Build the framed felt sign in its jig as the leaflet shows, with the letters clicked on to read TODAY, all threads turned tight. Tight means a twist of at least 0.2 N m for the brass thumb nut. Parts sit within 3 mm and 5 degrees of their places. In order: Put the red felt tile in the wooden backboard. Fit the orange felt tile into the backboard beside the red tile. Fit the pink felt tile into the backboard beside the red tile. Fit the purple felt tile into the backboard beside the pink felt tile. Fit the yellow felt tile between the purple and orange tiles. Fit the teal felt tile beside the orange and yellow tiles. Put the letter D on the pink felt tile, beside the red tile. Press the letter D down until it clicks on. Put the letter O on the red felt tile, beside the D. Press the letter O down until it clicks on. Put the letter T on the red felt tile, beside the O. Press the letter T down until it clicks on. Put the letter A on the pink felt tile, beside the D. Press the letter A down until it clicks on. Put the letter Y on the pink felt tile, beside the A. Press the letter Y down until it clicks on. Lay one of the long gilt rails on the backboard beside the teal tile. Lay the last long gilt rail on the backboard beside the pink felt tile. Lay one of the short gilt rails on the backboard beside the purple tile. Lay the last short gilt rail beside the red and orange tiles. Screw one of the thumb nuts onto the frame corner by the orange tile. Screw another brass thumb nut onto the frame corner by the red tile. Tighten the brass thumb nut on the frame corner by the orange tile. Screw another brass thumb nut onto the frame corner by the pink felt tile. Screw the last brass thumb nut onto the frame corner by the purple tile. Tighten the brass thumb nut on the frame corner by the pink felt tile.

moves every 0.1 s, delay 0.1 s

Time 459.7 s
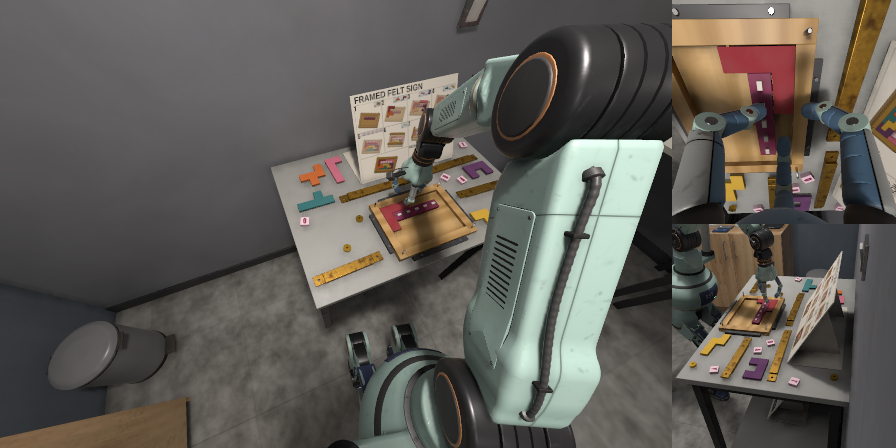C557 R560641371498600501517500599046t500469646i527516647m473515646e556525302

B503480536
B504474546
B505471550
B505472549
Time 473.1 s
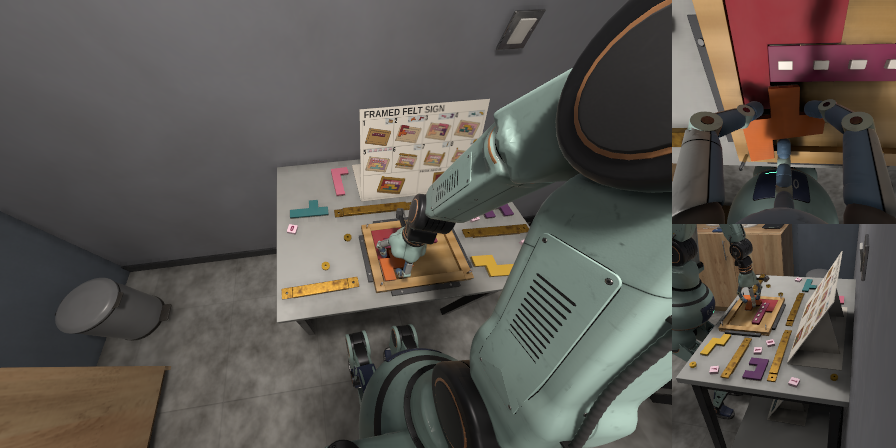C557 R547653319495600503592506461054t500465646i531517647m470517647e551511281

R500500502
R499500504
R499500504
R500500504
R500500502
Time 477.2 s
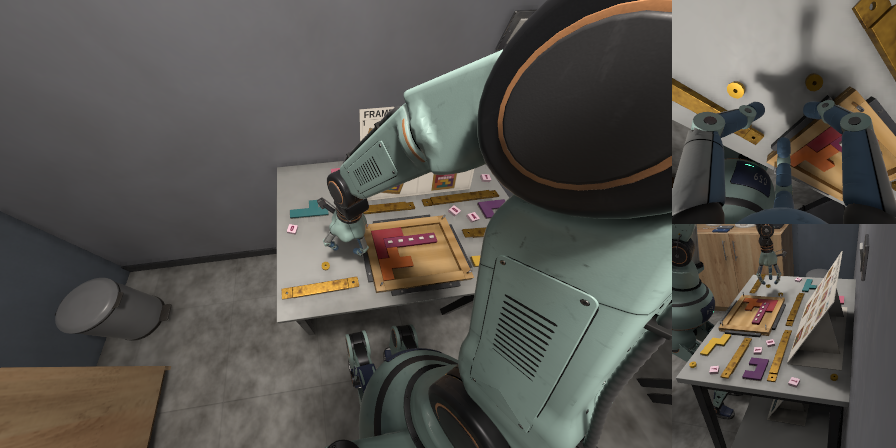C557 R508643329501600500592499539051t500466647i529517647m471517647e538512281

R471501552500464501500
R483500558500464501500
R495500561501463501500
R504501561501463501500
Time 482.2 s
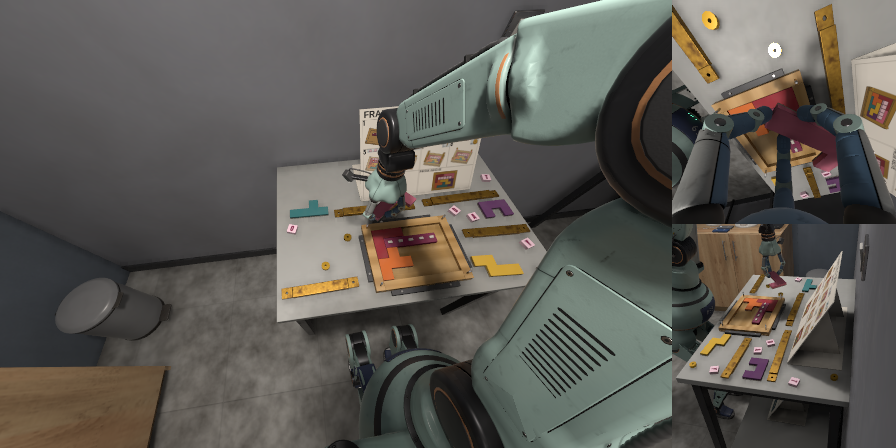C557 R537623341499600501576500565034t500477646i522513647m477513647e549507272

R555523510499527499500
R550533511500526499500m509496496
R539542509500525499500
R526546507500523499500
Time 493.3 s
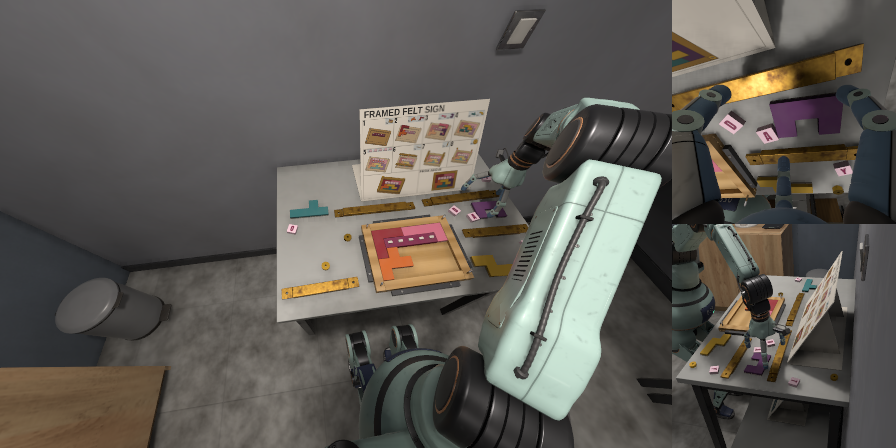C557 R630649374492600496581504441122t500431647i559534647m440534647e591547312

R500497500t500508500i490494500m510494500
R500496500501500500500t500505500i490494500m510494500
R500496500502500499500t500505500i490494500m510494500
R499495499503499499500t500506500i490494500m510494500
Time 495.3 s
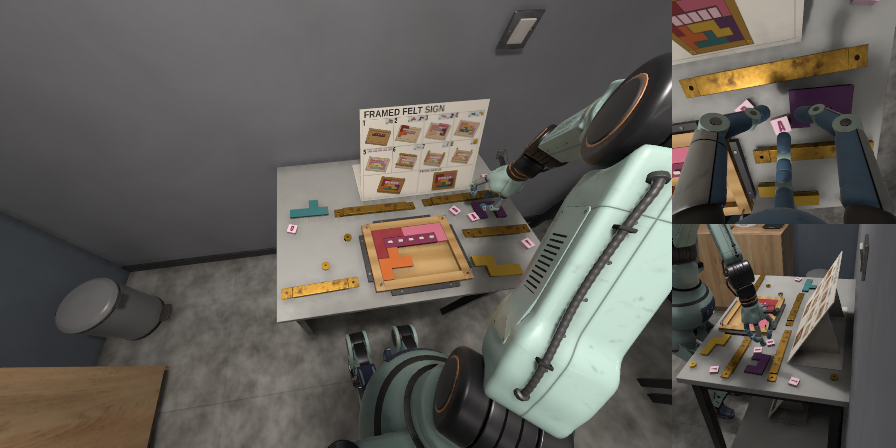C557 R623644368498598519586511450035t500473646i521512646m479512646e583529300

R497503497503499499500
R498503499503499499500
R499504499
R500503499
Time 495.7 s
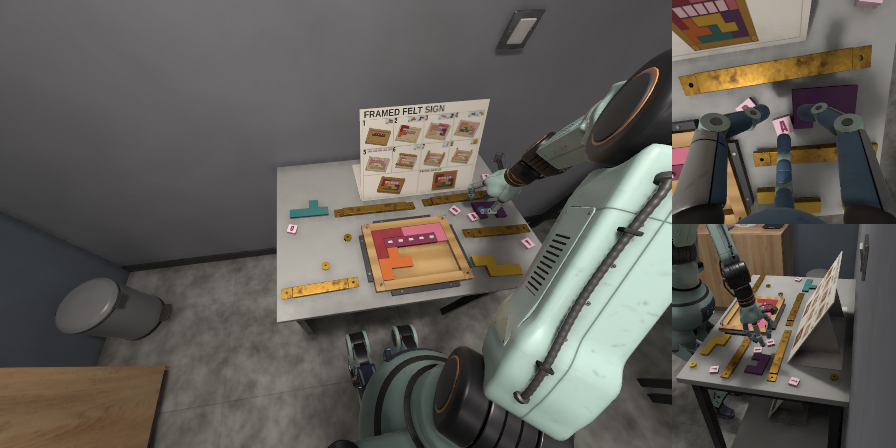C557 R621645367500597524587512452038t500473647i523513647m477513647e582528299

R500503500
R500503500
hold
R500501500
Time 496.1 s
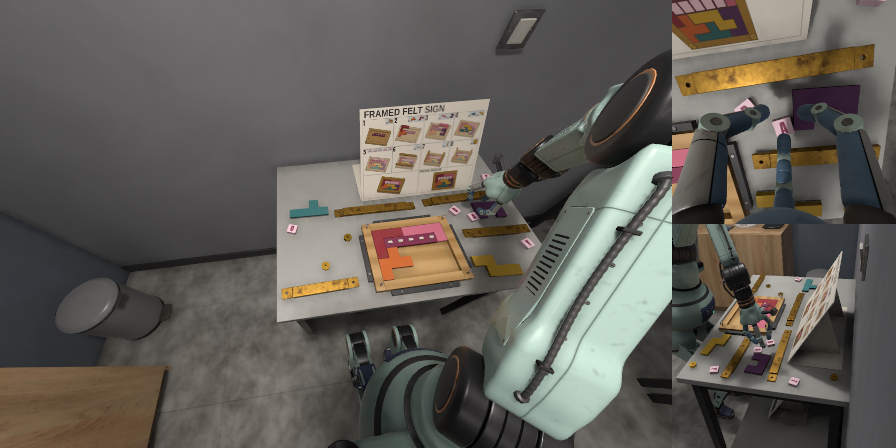C557 R621647367500597524587512452038t500473647i523513647m477513647e582528300

hold
hold
hold
R499506498501500500500
R499512497
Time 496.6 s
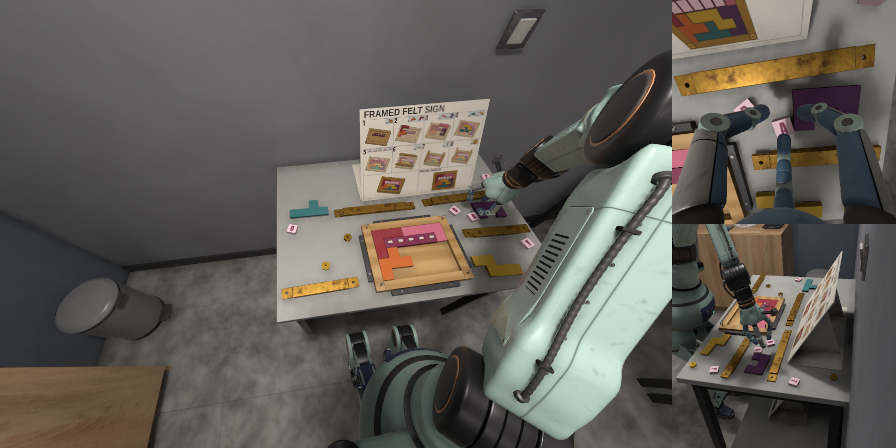C557 R621647367500597524587512452038t500473647i523513647m477513647e582528300

R500513499
R500512501
R500510501
R500507501
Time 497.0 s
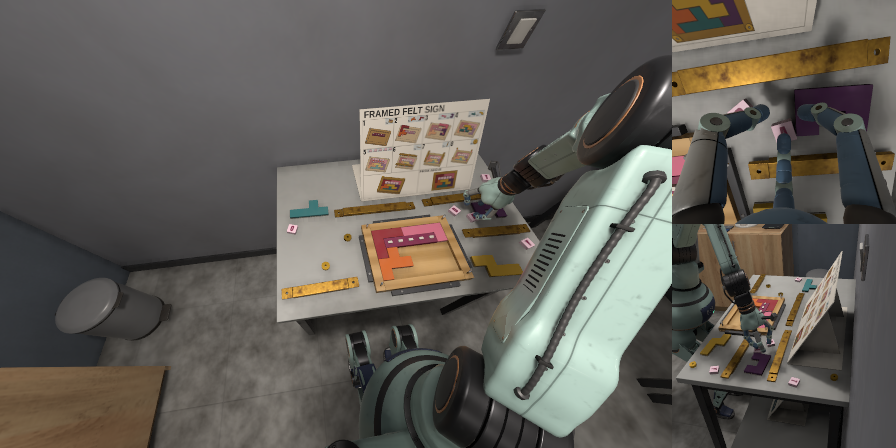C557 R621653366500597525587513452038t500473647i523513647m477513647e583530301

R500503501
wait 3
Rm499501500
R500501499
R499501495
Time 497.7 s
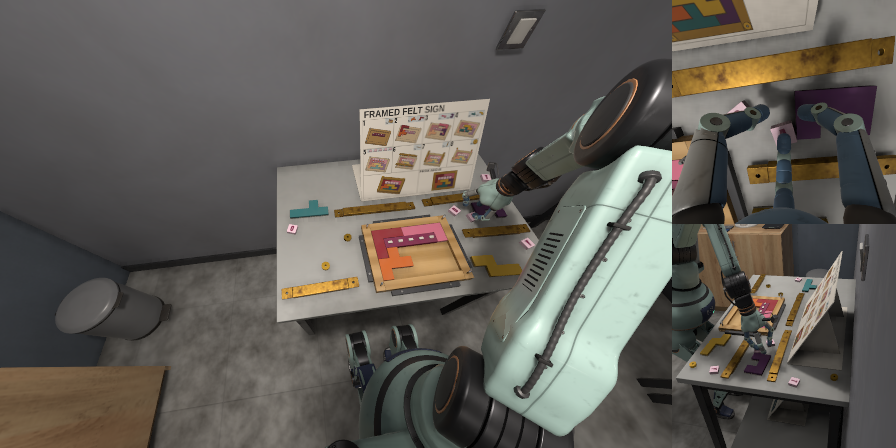C557 R621654366500597525587513452038t500473647i523513647m477513646e584531302

R498501490m498501501
R497501489
R498501492m497501501
R499501496m496501501
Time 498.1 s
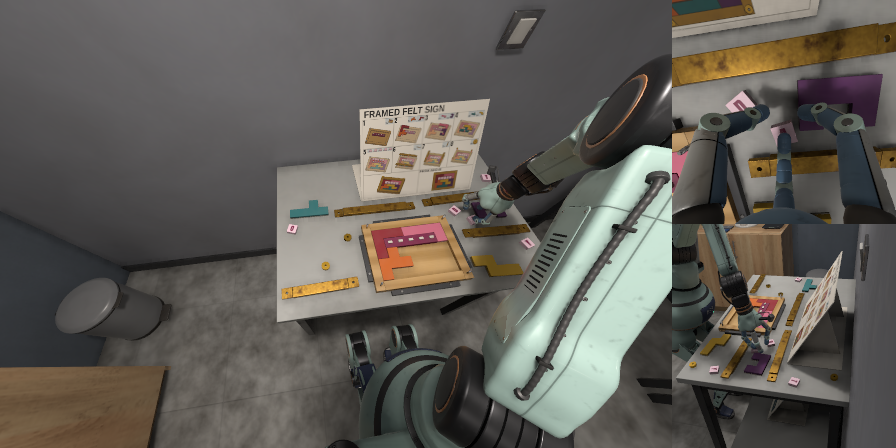C557 R620654363500597525587513452037t500472647i523513647m479513646e583530301

hold
Rm495502502
hold
R500499500
R500490500500502500500m495503502
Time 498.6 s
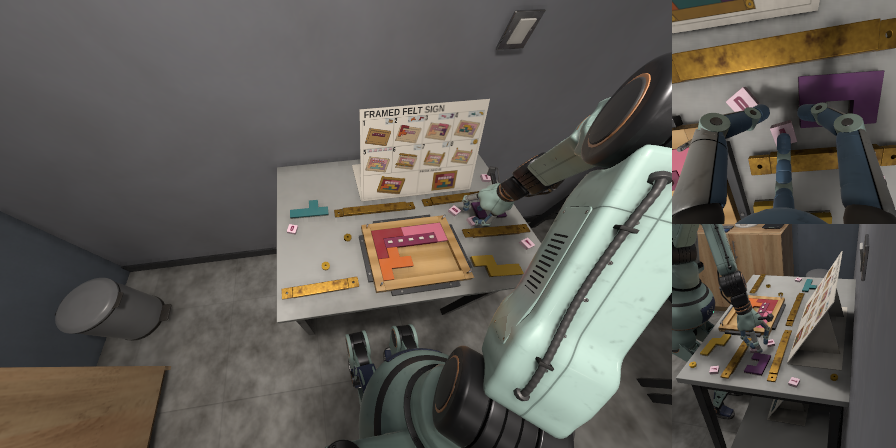C557 R620654362500597525587513452037t500472647i523513647m478513646e583529300

R500479500500505500500
R501481501500508500500m501500500
R502490501500509500500m502499499
R502497502500506500500m503499499
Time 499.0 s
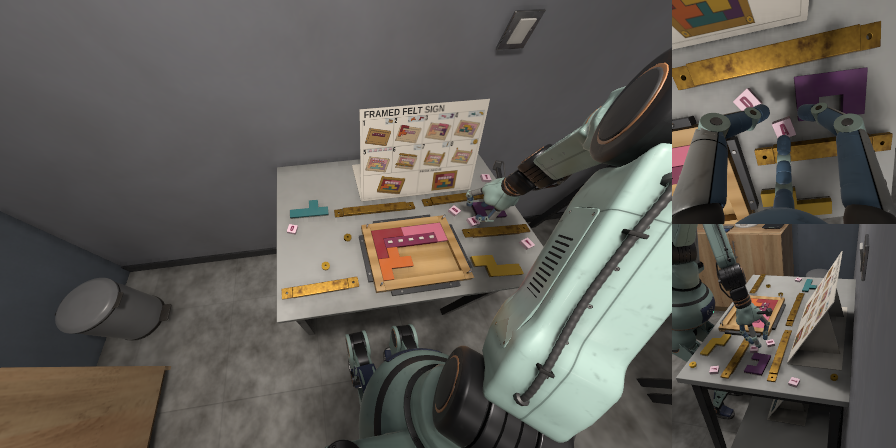C557 R620648362502597525582513444040t500472647i523513647m474515648e581526298

R501499501m502499499
R500500500500501500500
hold
hold
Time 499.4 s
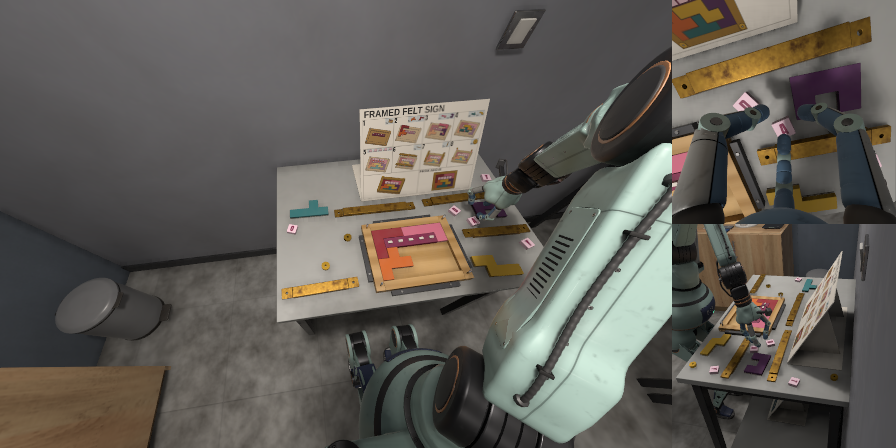C557 R621647362503597525580513441039t500472647i523513647m476514647e581526298

R499506498
R499511496
R499513497
R499512500
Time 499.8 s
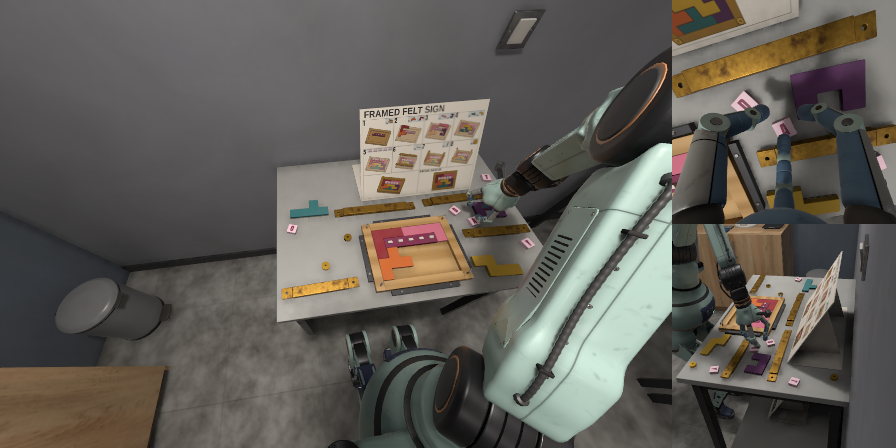C557 R620650361503597525580513441038t500472647i523513647m476514647e581527299

R500510501
R500507501
hold
hold
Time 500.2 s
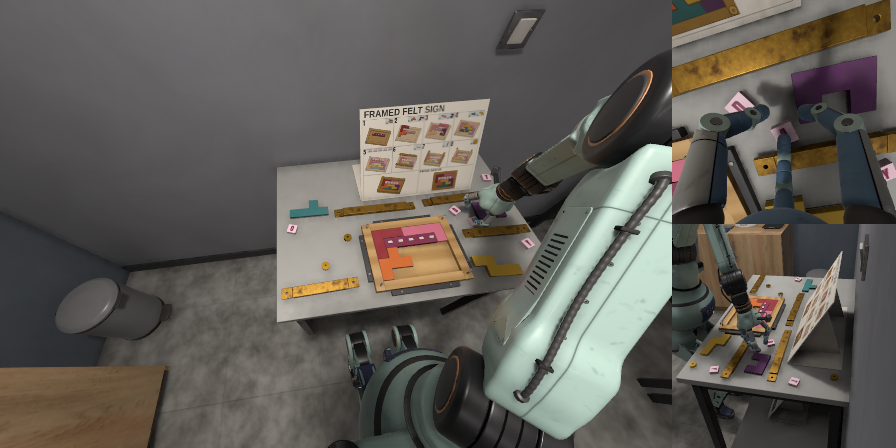C557 R620654362503597525580513441038t500472647i523513647m476514647e582529300

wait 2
R501501500
R498501499
R494501497
R492501495
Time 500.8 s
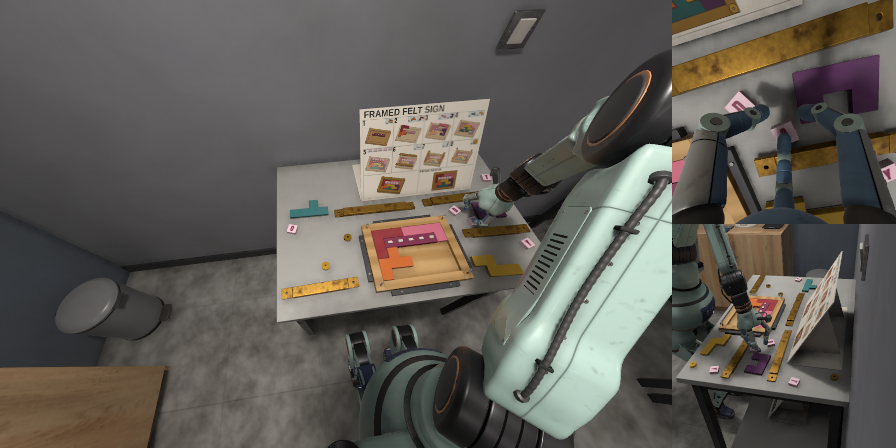C557 R619654361503597525580512441037t500472647i523513647m478513646e582528300

R493501495m498501501
R495501497m497501501
hold
Rm496501502
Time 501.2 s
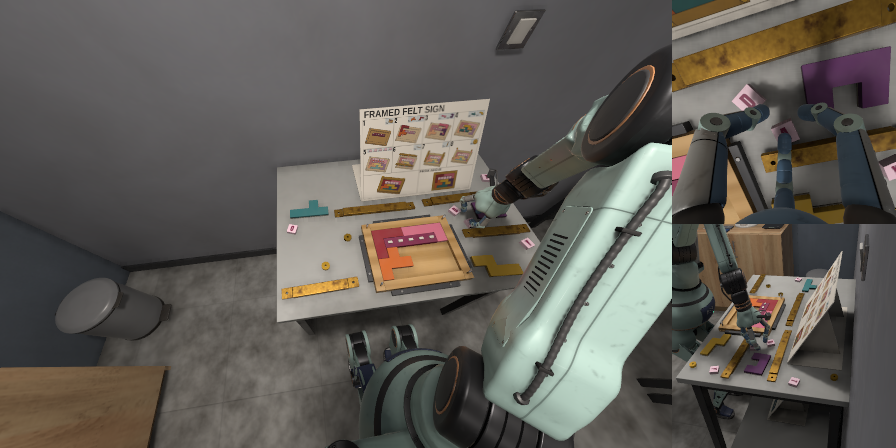C557 R617654360503597525580512441037t500472647i523513647m479513646e581527299

hold
Rm495501502
R500496500t500489500i511506500m483508501
R501488500499501500500t500483500i516509500m475513500
R507481503496507502500t500485500m480511499
R517477508491515505500m494504499
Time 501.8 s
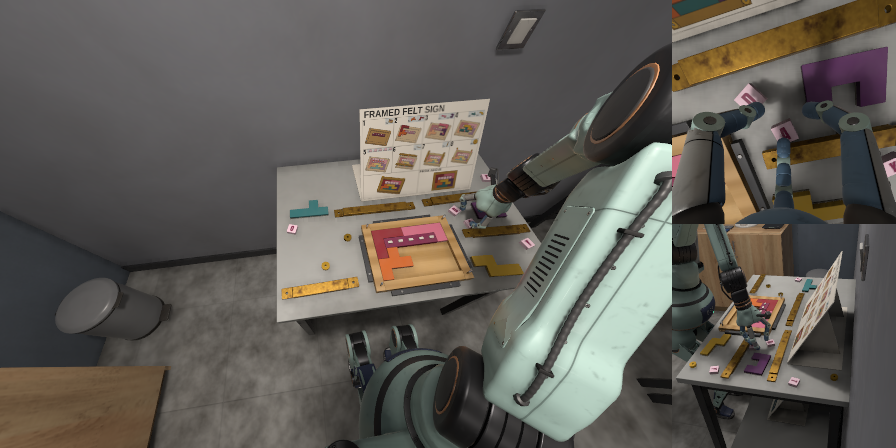C557 R617652360503597524580512441059t500463647i531518647m465519647e580526298

R529482513485524507500m502499500
R540490517480532506500m504498500
R543498518479535504500m503499500
R539505516481531502500
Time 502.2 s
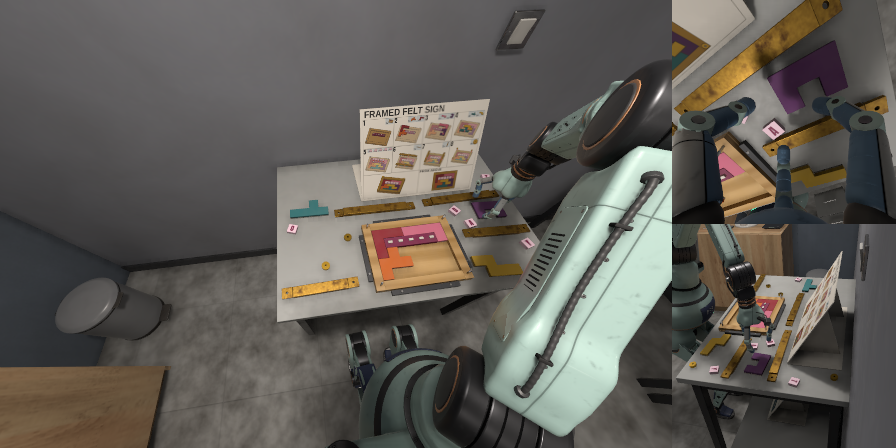C557 R629644364499600502553502416075t500455647i539522647m459523647e586534304

R529509512485523500500
R517513507492513499500
R506512503497506499500
hold
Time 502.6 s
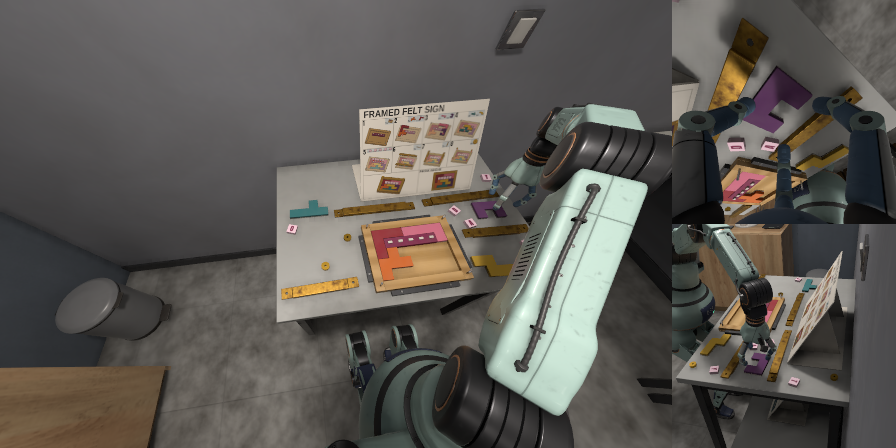C557 R642647368495598481521483404074t500455647i539522647m461523647e597556313

hold
R500500500
hold
R501503501
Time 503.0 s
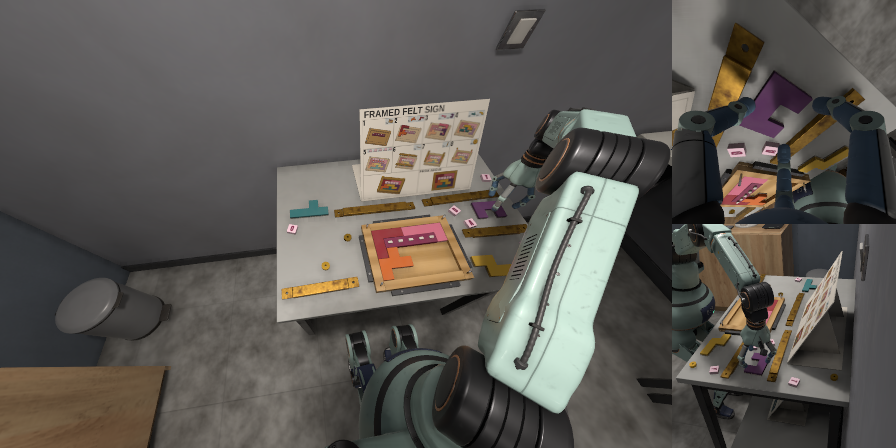C557 R642649369495598481519482404074t500455647i539522647m461523647e598558314

R502508502
R502512502
R501512500
R500510499
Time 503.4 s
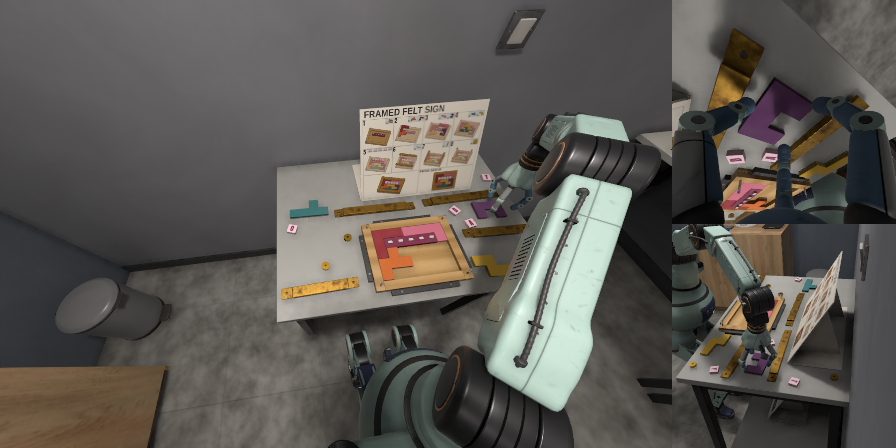C557 R643653369495598481519482404074t500455647i539522647m461523647e598560315

R499507499
R499505496
R498502491
R497500489
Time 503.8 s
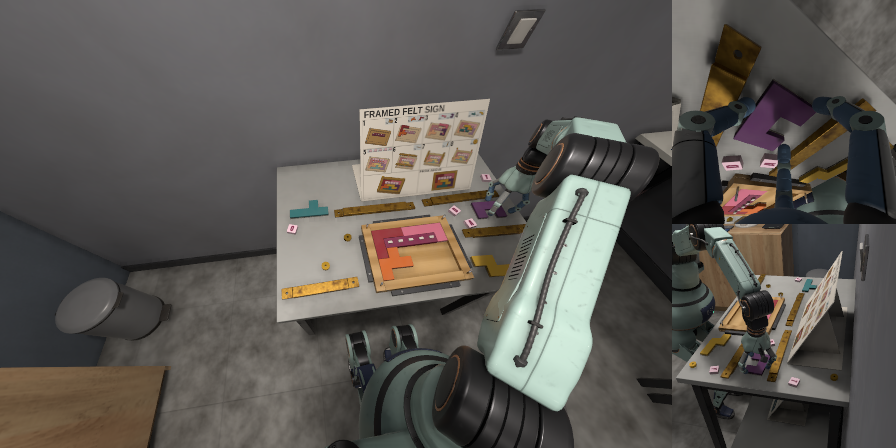C557 R642655368495598481519482404074t500455647i539522647m461523647e599561315

R497499490
R498498494
R500495499
R500491501
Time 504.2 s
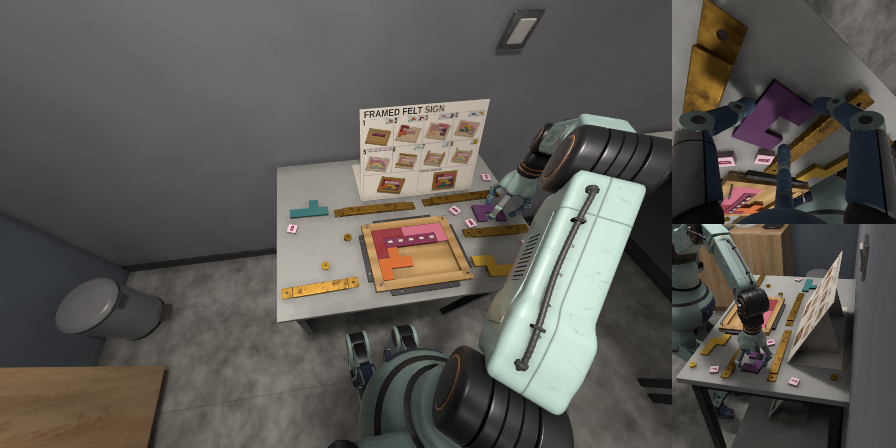C557 R641655364496598481519482404074t500455647i539522647m461523647e597556313

R500487501
R500489500
hold
R500499500
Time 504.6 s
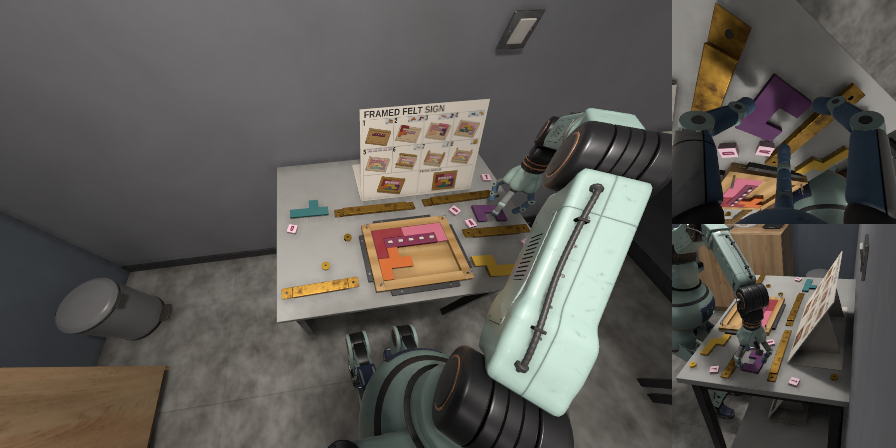C557 R642650365496598481520482404074t500455647i539522647m461523647e597554313

hold
hold
R500497500500497501500t500505500i495498500m504497500
R500495500501492502500
R501495500502482503500t500505500i495498500m504498500
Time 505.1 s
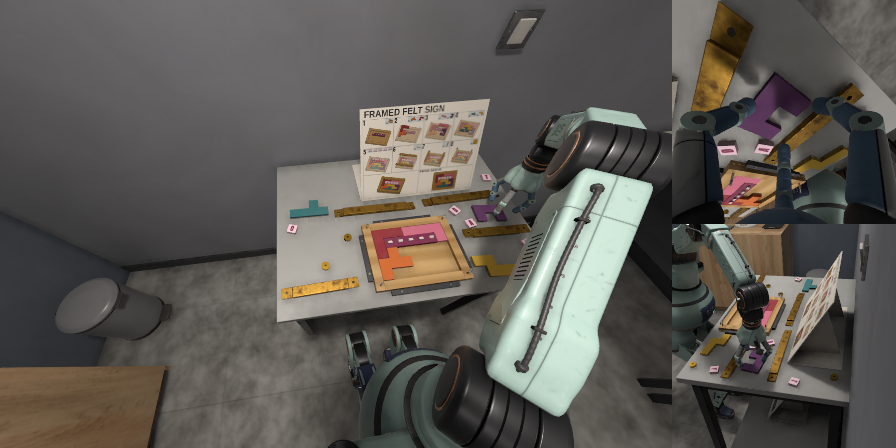C557 R641649365495598481523482404070t500457647i537521647m462522647e597554312

R501496500504473504500t500505500i495497500m504498500
R501497501505465505500t500505500m504498500
R501497501505461505500t500501500i498499500m502499500
R502498502505459504500t500505499i494496499m506496499
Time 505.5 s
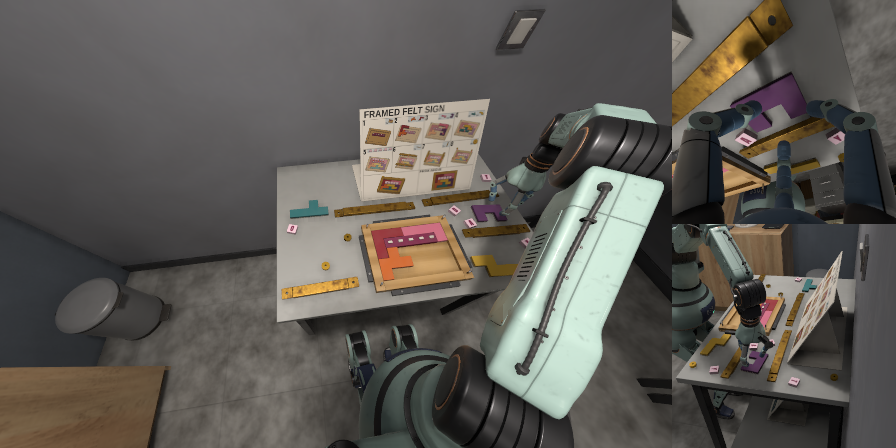C557 R642648365496599485563491423059t500464647i532519647m467519647e596551311

R502498503505458504500t500501500i499499500m502499500
R502499503504458504500
R503500503505458503500i502501500
R502500503505458502500
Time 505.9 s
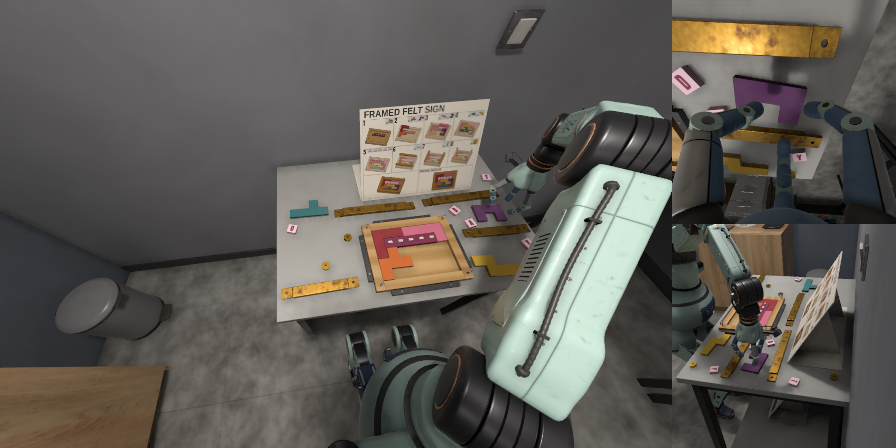C557 R643647367498600491599501483055t500465647i530517647m469518647e596548310

R502500502504459502500
R502501502504458501500
R502503502504458501500
R500503501503462500500
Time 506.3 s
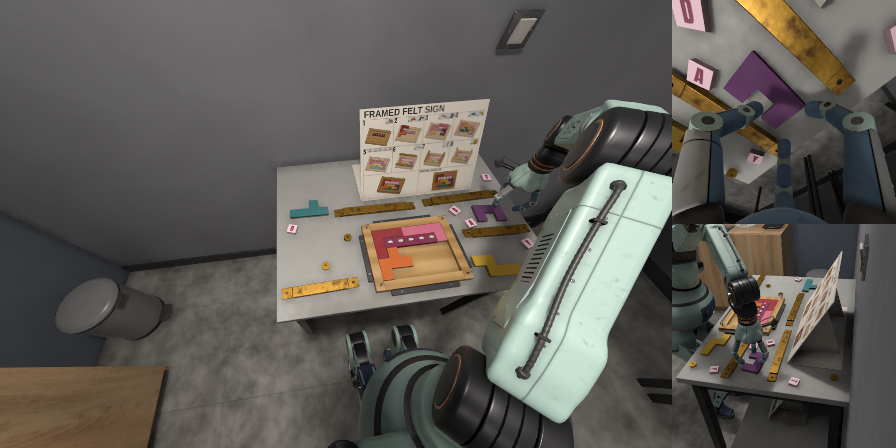C557 R644648368499600496592502538055t500465647i531518647m469518647e596547309

R500503501503469500500
R500503501502480500500
R501505500501490500500
R500504500501496500500
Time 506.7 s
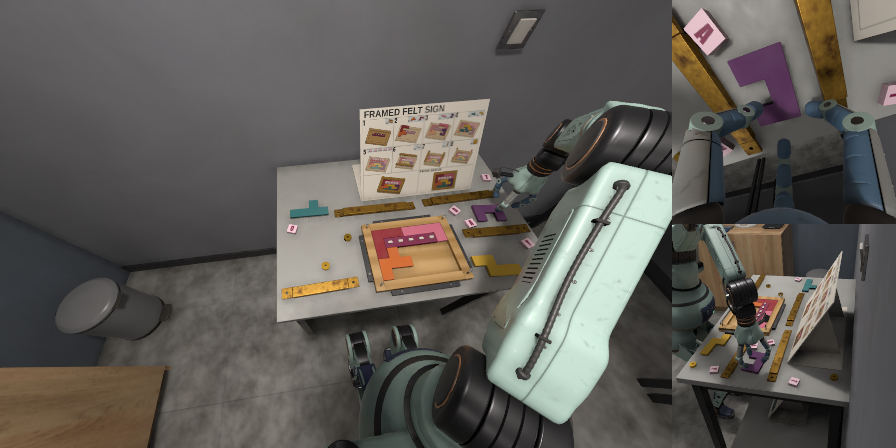C557 R644649368500600499570501571055t500465647i531518647m469518647e596546308

R500501500
R500499500500500500500
hold
R500501500
R500505500
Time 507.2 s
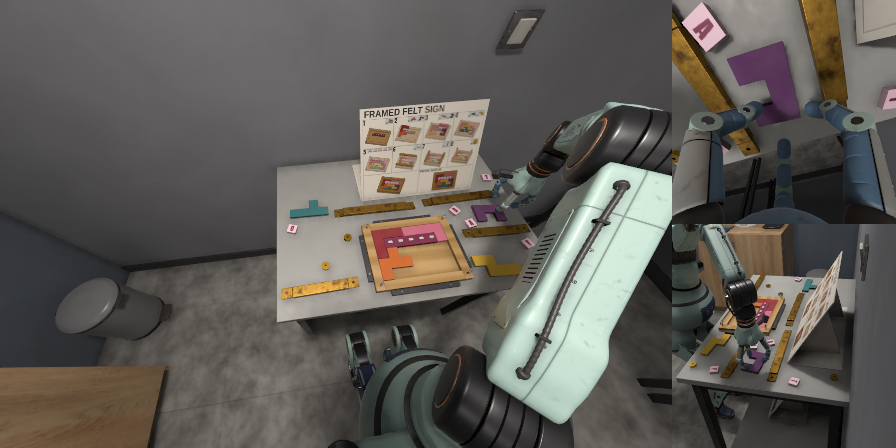C557 R644650368500600500569500573055t500465647i531518647m469518647e596546308

R499509500
R499513500
R500515500
R500513500
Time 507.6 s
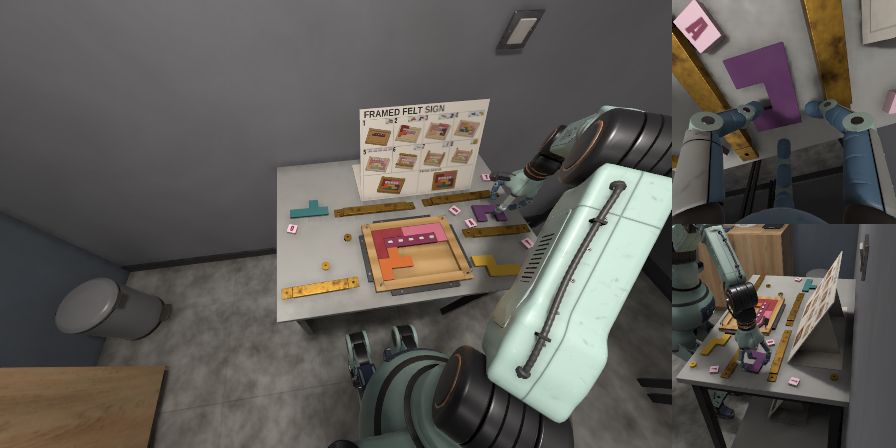C557 R644653368500600500569500573055t500465647i531518647m469518647e596548309

R500510500
R500506500
hold
R500500500500499499500
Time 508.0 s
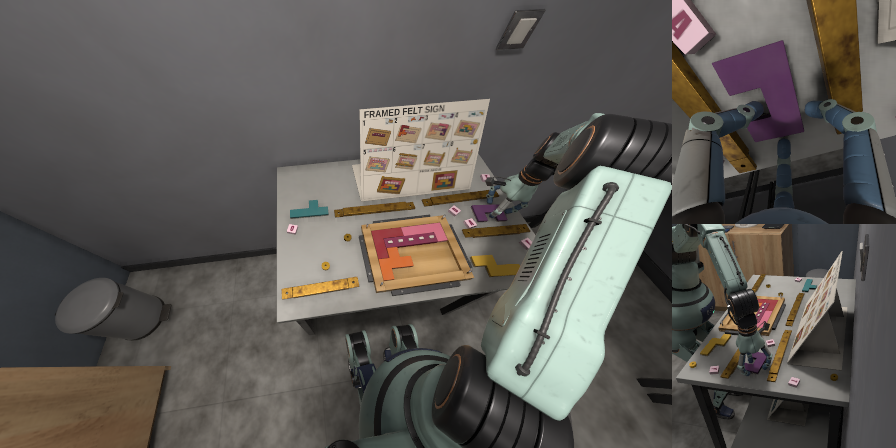C557 R644658368500600500569500573055t500465647i531518647m469518647e597550310

hold
R500500500500500500500
Rt500506500i495497500m505497500
Rt500512500i490494500m510494500
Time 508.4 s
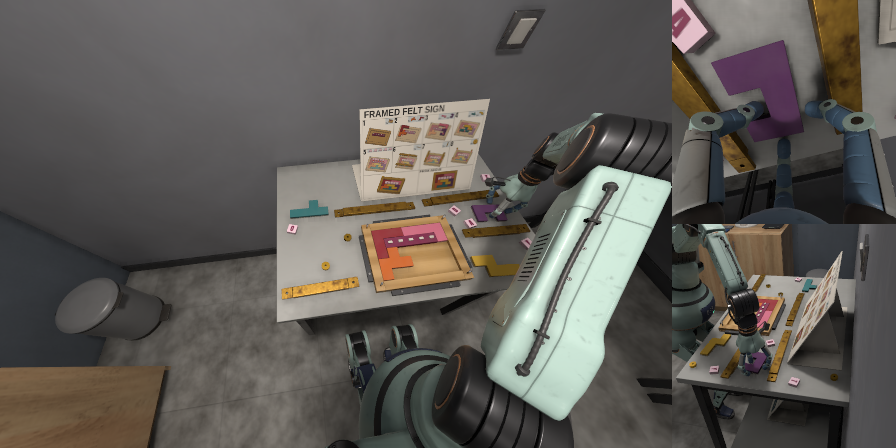C557 R644658368500600500568500573055t500465647i531518647m469518647e597550310

Rt500512500i490494500m510494500
Rt500505500i493496500m507496500
Rt500503498i496498498m504498498
Rt500504498i494497497m505497497
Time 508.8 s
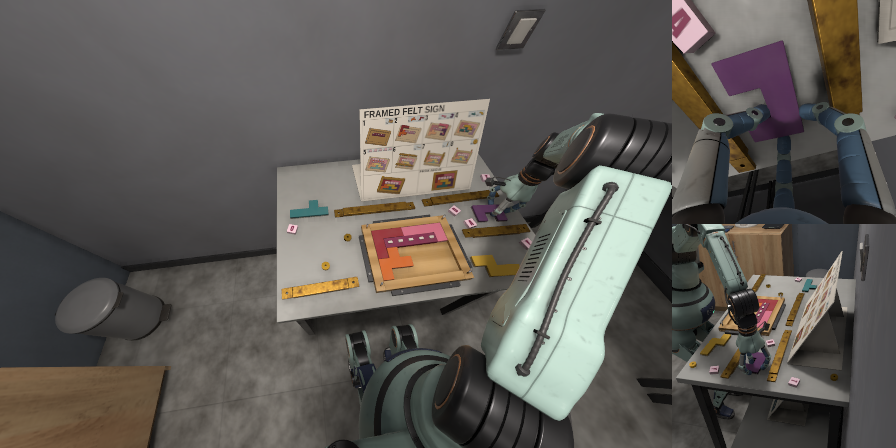C557 R644658368500600500568500573040t500473648i524514648m476514648e597550310

R500499500t500504498
R499490500
R498480498500502500500
R489470489500510500500t500505498m506497498
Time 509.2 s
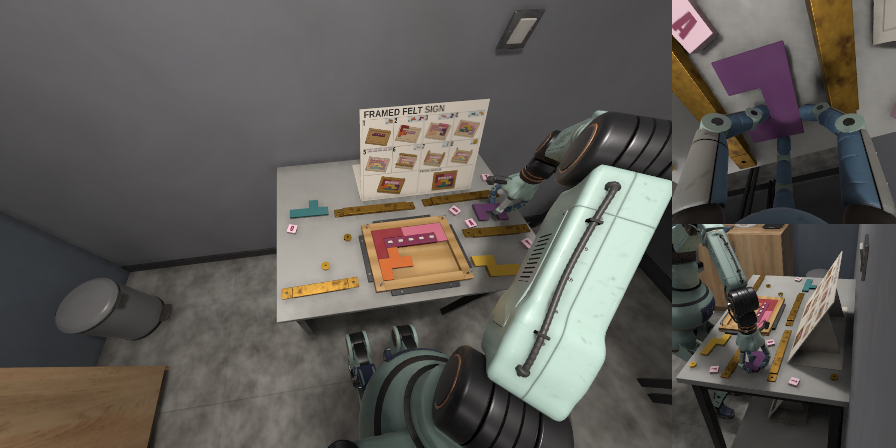C557 R644655368500600500569500573039t500473647i524514647m476514646e596549310

R479465479500518500500i495496498
R467472469500527501500
R458484460500536501500
R455493456499539501500
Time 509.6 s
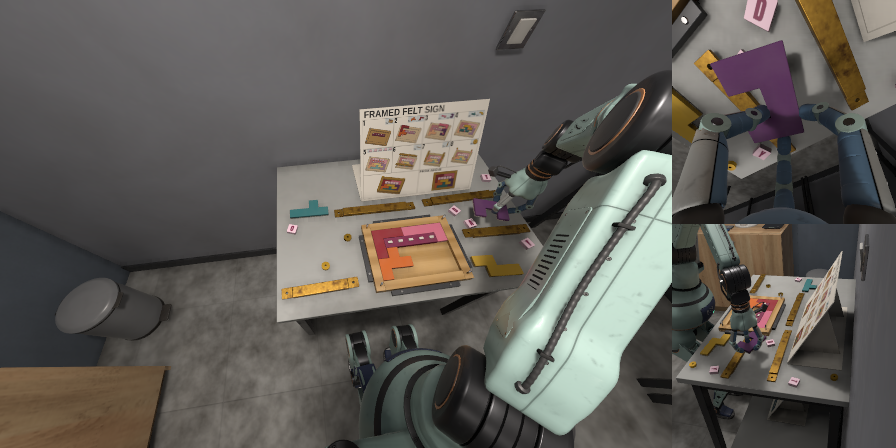C557 R630642355500600501592499540039t500474646i524514647m476514646e585529299

R455498455499539501500
R455500456499539501500
R454500456499539501500
R454500456499538501500
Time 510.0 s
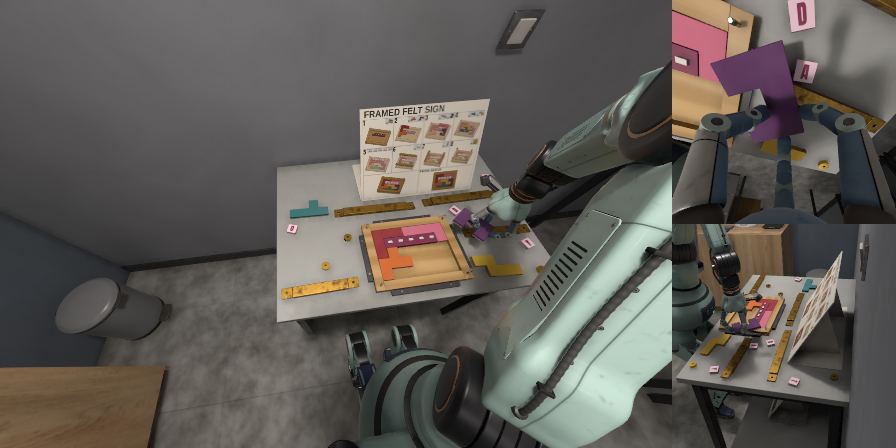C557 R613642338500600500599500489039t500474646i524514647m476514646e576519290

R454501455499537501500
R457504458500529501500
R464509465500518501500
R478516478499509501500
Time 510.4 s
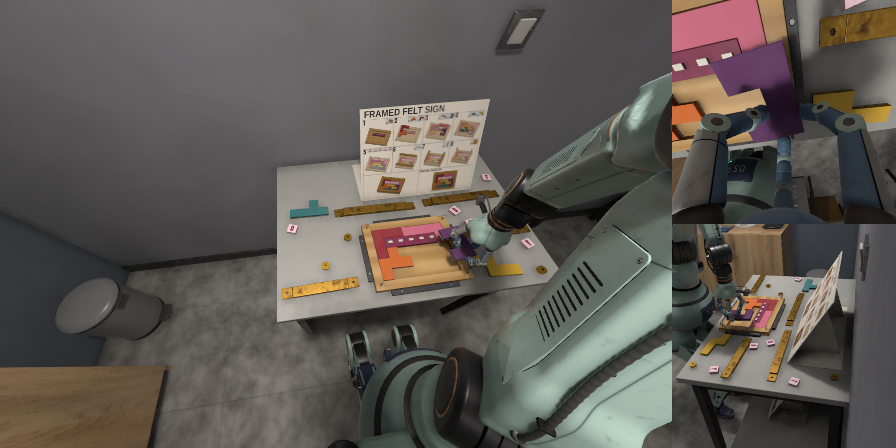C557 R591644317500600501581500442039t500474646i524514647m476514646e563509277

R493521492499503500500
R500516500
R500508501
hold
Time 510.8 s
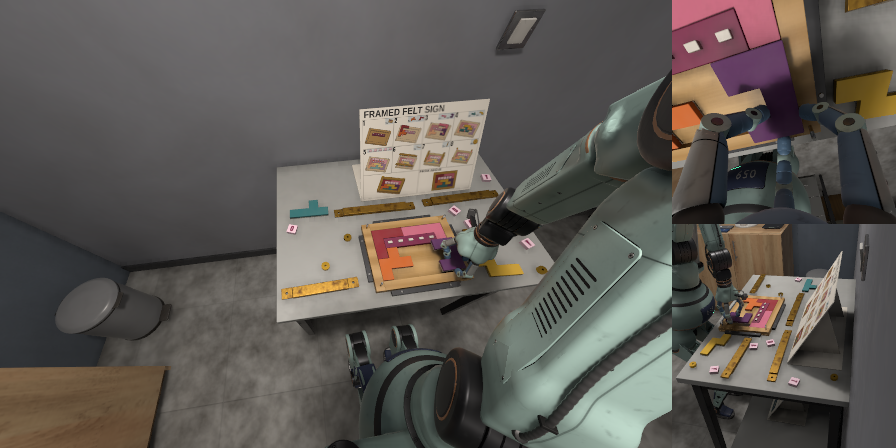C557 R589650315500600500580499439039t500474646i524514647m476514646e564511280

hold
hold
R499504500
R498508500500501500500
